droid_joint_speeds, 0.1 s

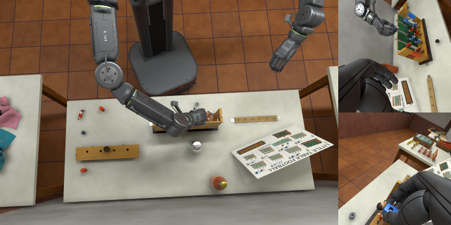R joints 71 26 -92 62 123 -57 -53, 539 -54 884, -29 10 -95, 22 97 3, 9, tips 13 27 104, 18 49 106, 3 48 105, -11 44 102, -24 45 91. L joints 99 78 -113 105 113 -39 -69, 502 321 990, 33 9 -94, -26 97 0, 50, tips 13 -8 105, 18 -71 105, 3 -71 105, -11 -71 102, -23 -73 92. Torso joints 775. Base. Camera 707 -250 1946, -20 8 -98, 40 92 0

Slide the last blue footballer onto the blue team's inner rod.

[0.01, 0.21, -0.13, 0.51, -0.37, 0.55, 0.17, 1.00, 0.003, -0.020, 0.011, 0.000, 0.000, 0.000, 0.000, 0.000, 0.000, 0.000, 0.000, 0.000, 0.000, 0.000, 0.000, 0.00, 0.00, 0.00, 0.01, -0.01, 0.00, 0.01, 0.37, 0.000, 0.000, 0.000, 0.000, 0.000, 0.000, 0.000, 0.000, 0.000, 0.000, 0.000, 0.000, 0.000, 0.000, 0.000, 0.000, 0.000, 0.000, 0.00]
